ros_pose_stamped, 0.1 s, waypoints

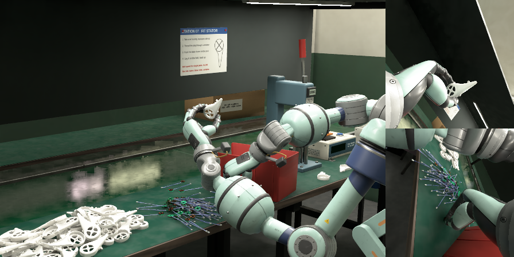R 529 236 28, 28 -21 -94, 61 79 0, 0, tips 15 40 123, 16 53 125, 7 45 64, -10 43 57. L 597 283 265, 32 -87 38, -75 -48 -46, 33, tips 16 -19 124, 24 -68 126, 6 -67 126, -10 -43 56. Camera -509 1371 539, 72 -67 -20, -68 -73 0
right_pose: {position: {x: 0.5287, y: 0.2356, z: 0.0279}, orientation: {x: 0.316, y: 0.933, z: -0.056, w: 0.166}}
right_gripper: {position: 0.0000}
right_thumb: {thumb_x: 0.0150, thumb_y: 0.0398, thumb_z: 0.1233}
right_index: {index_x: 0.0165, index_y: 0.0532, index_z: 0.1246}
right_middle: {middle_x: 0.0067, middle_y: 0.0451, middle_z: 0.0641}
right_ring: {ring_x: -0.0102, ring_y: 0.0429, ring_z: 0.0570}
left_pose: {position: {x: 0.5972, y: 0.2826, z: 0.2649}, orientation: {x: 0.357, y: -0.425, z: 0.781, w: 0.285}}
left_gripper: {position: 0.0334}
left_thumb: {thumb_x: 0.0162, thumb_y: -0.0192, thumb_z: 0.1243}
left_index: {index_x: 0.0237, index_y: -0.0678, index_z: 0.1256}
left_middle: {middle_x: 0.0065, middle_y: -0.0675, middle_z: 0.1257}
left_ring: {ring_x: -0.0100, ring_y: -0.0430, ring_z: 0.0558}

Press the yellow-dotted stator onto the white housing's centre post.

right_pose: {position: {x: 0.5291, y: 0.2358, z: 0.0461}, orientation: {x: 0.319, y: 0.932, z: -0.055, w: 0.165}}
right_thumb: {thumb_x: 0.0160, thumb_y: 0.0438, thumb_z: 0.1223}
right_index: {index_x: 0.0175, index_y: 0.0493, index_z: 0.1235}
right_middle: {middle_x: 0.0067, middle_y: 0.0449, middle_z: 0.0630}
right_ring: {ring_x: -0.0102, ring_y: 0.0434, ring_z: 0.0558}
left_pose: {position: {x: 0.5974, y: 0.2830, z: 0.2647}, orientation: {x: 0.358, y: -0.425, z: 0.781, w: 0.285}}
left_gripper: {position: 0.0187}
left_thumb: {thumb_x: 0.0177, thumb_y: -0.0371, thumb_z: 0.1203}
left_index: {index_x: 0.0221, index_y: -0.0583, index_z: 0.1233}
left_middle: {middle_x: 0.0063, middle_y: -0.0593, middle_z: 0.1230}
left_ring: {ring_x: -0.0100, ring_y: -0.0421, ring_z: 0.0557}
